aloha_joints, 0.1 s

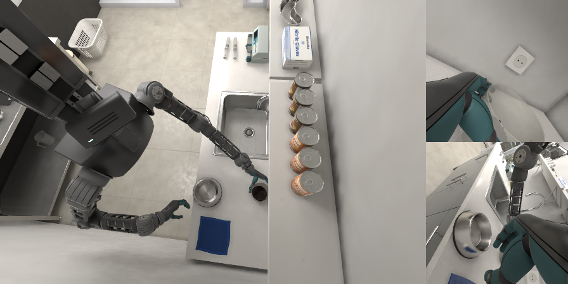R joints -27 29 0 139 57 -64 -85, 356 -171 178, 58 7 -81, -5 100 5, 42, tips 15 18 124, 21 75 125, 4 75 125, -12 76 122. L joints 29 13 -32 48 -33 10 135, 709 126 65, 45 -83 -34, -88 -47 -1, 96, tips 15 22 118, 21 -111 121, 4 -95 125, -12 -95 121. Torso joints 572. Base. Camera 592 -97 1281, -22 30 -93, 90 43 -7
[0.498, 0.230, -0.555, 0.832, -0.584, 0.177, 2.355, 1.00, 0.015, 0.022, 0.118, 0.021, -0.111, 0.121, 0.004, -0.095, 0.125, -0.012, -0.095, 0.121, -0.479, 0.500, 0.005, 2.418, 0.987, -1.110, -1.490, 0.44, 0.015, 0.018, 0.124, 0.021, 0.075, 0.125, 0.004, 0.075, 0.125, -0.012, 0.076, 0.122, 0.572, 0.000, 0.000, 0.000]

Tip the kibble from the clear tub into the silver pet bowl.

[0.498, 0.230, -0.556, 0.832, -0.584, 0.177, 2.357, 0.98, 0.015, 0.010, 0.122, 0.021, -0.104, 0.123, 0.004, -0.091, 0.125, -0.012, -0.098, 0.121, -0.479, 0.500, 0.005, 2.418, 0.987, -1.110, -1.489, 0.44, 0.015, 0.018, 0.124, 0.021, 0.075, 0.125, 0.004, 0.076, 0.125, -0.012, 0.076, 0.122, 0.572, 0.000, 0.000, 0.000]
